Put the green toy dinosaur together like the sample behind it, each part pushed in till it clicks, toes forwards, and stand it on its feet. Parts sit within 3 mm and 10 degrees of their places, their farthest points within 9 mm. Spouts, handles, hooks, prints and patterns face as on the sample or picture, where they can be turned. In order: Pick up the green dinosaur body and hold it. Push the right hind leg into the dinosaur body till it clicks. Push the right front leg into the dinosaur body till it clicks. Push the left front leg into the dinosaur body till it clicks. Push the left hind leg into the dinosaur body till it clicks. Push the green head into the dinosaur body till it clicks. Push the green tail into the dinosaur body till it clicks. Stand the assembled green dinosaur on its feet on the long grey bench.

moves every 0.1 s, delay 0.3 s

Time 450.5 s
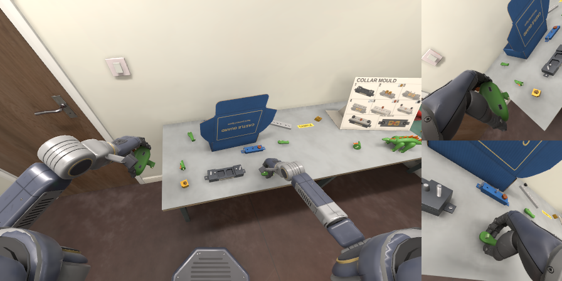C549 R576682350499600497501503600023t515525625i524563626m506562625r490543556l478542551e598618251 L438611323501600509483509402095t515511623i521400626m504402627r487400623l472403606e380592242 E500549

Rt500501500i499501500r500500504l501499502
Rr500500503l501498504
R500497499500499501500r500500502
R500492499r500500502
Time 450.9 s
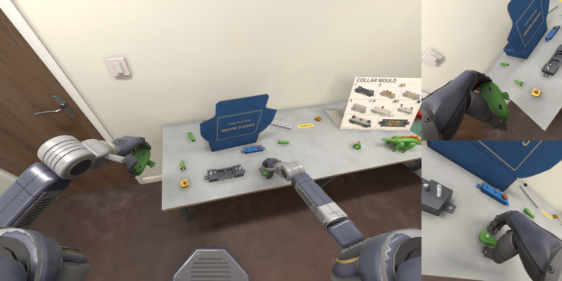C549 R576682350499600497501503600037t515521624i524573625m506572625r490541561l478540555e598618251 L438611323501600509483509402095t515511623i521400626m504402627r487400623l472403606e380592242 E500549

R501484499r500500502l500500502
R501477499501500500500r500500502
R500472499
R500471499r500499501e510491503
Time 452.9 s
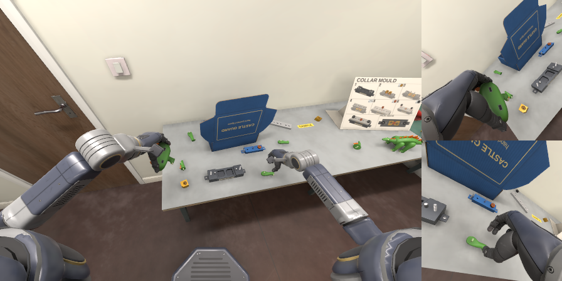C549 R578664350498600498500502600036t515521624i523572625m506572625r490540566l478539559e605612251 L459611329515599508488509401095t514511623i521399626m503402627r487400623l472403606e385595260 E500549

R512493499 L545513511500498491500t500470504i498514502m502513499r500504501e528515523
R512492499 L545515511500497491500e529516519
R512492498 L545515511500497491500e528515517
R513493498 L543517510500497491500e529515513
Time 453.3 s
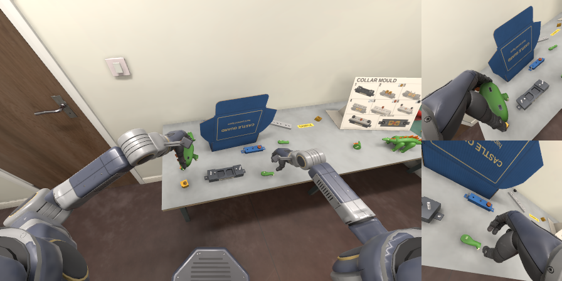C549 R583661350498600498500502600036t515521624i523572625m506572625r490540566l478539559e606610250 L480615335528596507493509401095t514511623i521399626m503402627r487400623l472403606e395600275 E500549

R512492499 L542519510500498491500e529516509
R512492499 L542521511500498491500e529515507
R512492499 L541522511500497491500e529513506
R512492499 L540523511500497491500e529512504
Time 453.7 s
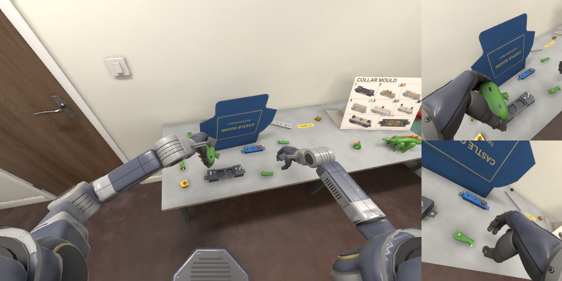C549 R588658350498600498500502600036t515521624i523572625m506572625r490540566l478539559e609608249 L501622340541591507499509400094t514511623i520401626m504402627r487400624l472403606e408606283 E500549

R511492499 L540524511500497491500t501470504m501513499e528510503
R510493499 L538526510500497491500
R509494499 L537528510500498492500
R508494499 L536530510500498492500
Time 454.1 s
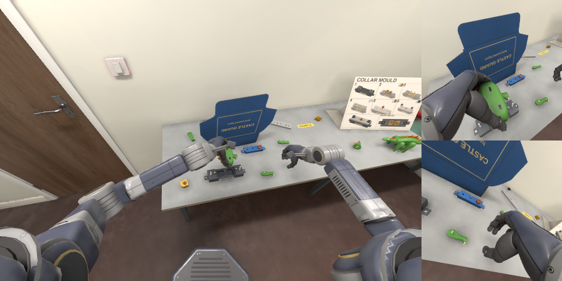C549 R594655350498600498500502600036t515521624i523572625m506572625r490540566l478539559e611606248 L520633345552585508503508400094t514511623i520401626m504402627r487400624l472403606e421612286 E500549

R506494499 L535530510500497492500e529505503
R505495499 L533529510500497492500e529502504
R504496499 L531526510500498493500
R503497499 L524521507500498494500
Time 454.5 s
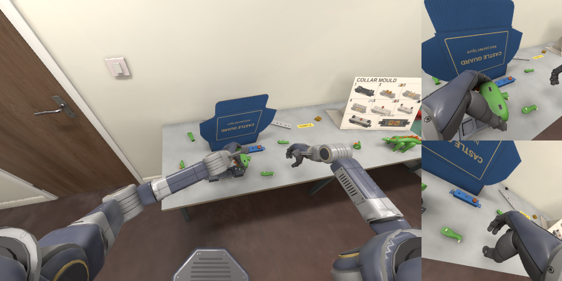C549 R598652350498600498500502600036t515521624i523572625m506572625r490540566l478539559e612604248 L538646350561578509507506400094t515511623i520400626m504402626r487400624l472403606e434616286 E500549

R502498499 L515513505500498496500
L506505503500499498500
hold
hold
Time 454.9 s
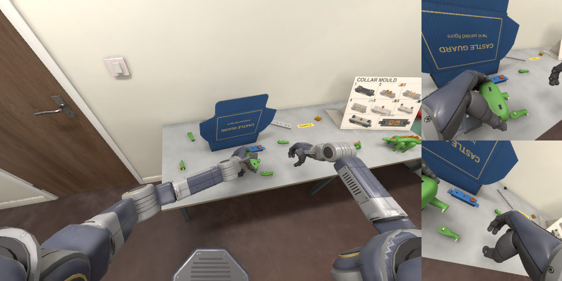C549 R600651350498600498500502600036t515521624i523572625m506572625r490540566l478539559e612603248 L551657353568573510511504401094t515511623i520400626m504402626r487400624l472403606e446617287 E500549

hold
hold
hold
L498498500
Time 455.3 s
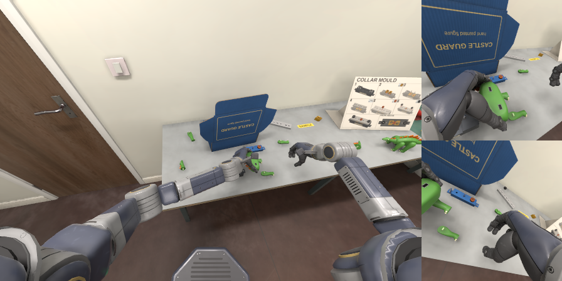C549 R600651350498600498500502600036t515521624i523572625m506572625r490540566l478539559e613603248 L552658354569572511511504401094t515511623i520400626m504402626r487400624l472403606e449617287 E500549

R498498499
L498498500
hold
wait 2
L506503499
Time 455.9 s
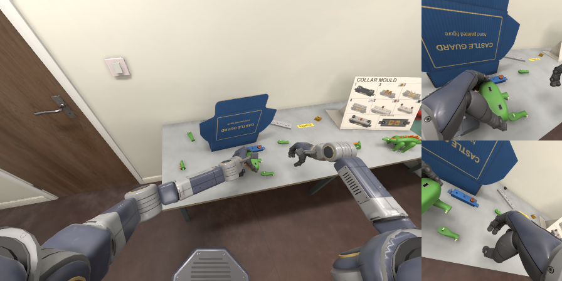C549 R600651350498600498500502600036t515521624i523572625m506572625r490540566l478539559e613603248 L552658354569572511511504401094t515511623i520400626m504402626r487400624l472403606e449617287 E500549

L515507500
L525512500501500500500i500512503m500513500r500503500
L531517500
L529518499501500500500
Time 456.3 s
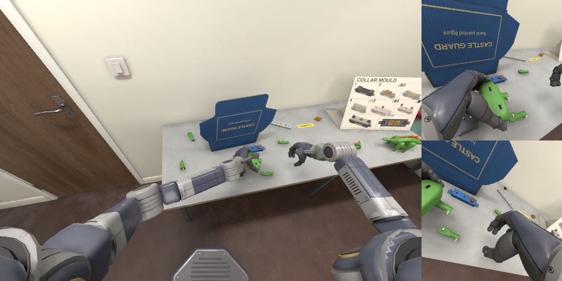C549 R600651350498600498500502600036t515521624i523572625m506572625r490540566l478539559e613603248 L554659354569572511511504401094t515511623i520400626m504402626r487400624l472403606e450617288 E500549

L523517499i500513503r501505501
L513514499
L504511499
L499507499
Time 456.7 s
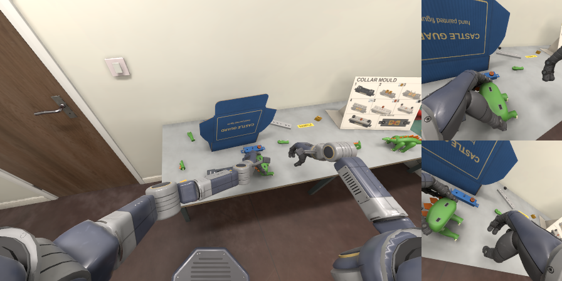C549 R600651350498600498500502600036t515521624i523572625m506572625r490540566l478539559e612603248 L566667355569572511511505401095t515510624i521400626m503402627r487400623l472403606e464613288 E500549

L499503499
L499501499i498515503r501504501
hold
hold
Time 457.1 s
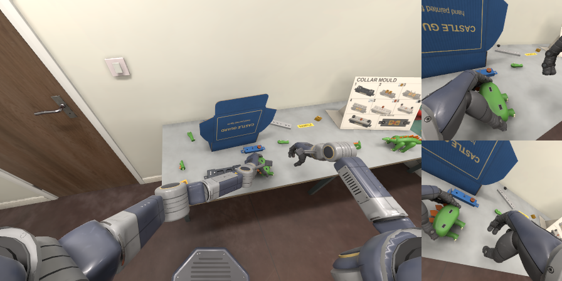C549 R600651350498600498500502600036t515521624i523572625m506572625r490540566l478539559e612603248 L569672355569572511511505401095t515511623i521399626m503402627r487400623l472403606e471612287 E500549

hold
hold
hold
L499499498
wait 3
L498500499
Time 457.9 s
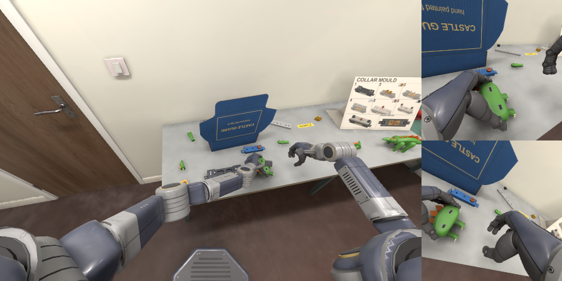C549 R600651350498600498500502600036t515521624i523572625m506572625r490540566l478539559e612603248 L569672355569572512511505401095t515511623i521399626m503402627r487400624l472403606e472612287 E500549

L498502499
L499505498
L499507498
L498508499t497470504m502512500r500502500
L498508499
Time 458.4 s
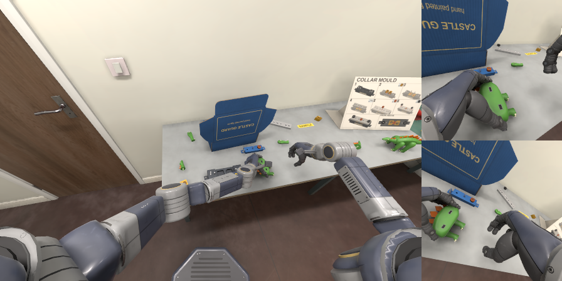C549 R600651350498600498500502600036t515521624i523572625m506572625r490540566l478539559e612603248 L569673355569572511511505401095t516511624i521399626m503402627r487401624l472403606e472612287 E500549

hold
hold
L497504499t492470504r501502500
L497501499e498499503
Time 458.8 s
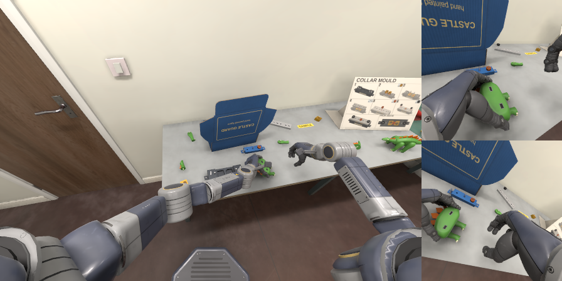C549 R600651351498600498500502600036t515521624i523572625m506572625r490540566l478539559e613603249 L570674356570571511511505401095t520511624i521399626m504403627r487401624l472403606e474611287 E500549

L497494499
L498486499501500501500t492469504i499516503
L498476499
L499468498t498470504i499514502r501504501
